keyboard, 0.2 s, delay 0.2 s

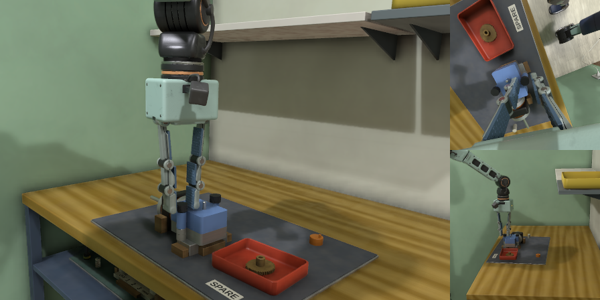R -62 192 599, 0 100 0, -80 0 -60, 28. Base. Camera 288, 1 19 98, 100 -3 0

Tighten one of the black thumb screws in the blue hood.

> q24
